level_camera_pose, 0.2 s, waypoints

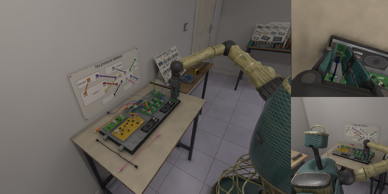R 187 638 961, 1 100 0, -61 0 -80, 23. Base. Camera 718, -4 55 83, 100 7 0
R547660490501600500439500420023 B500500500

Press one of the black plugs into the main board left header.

R547655490
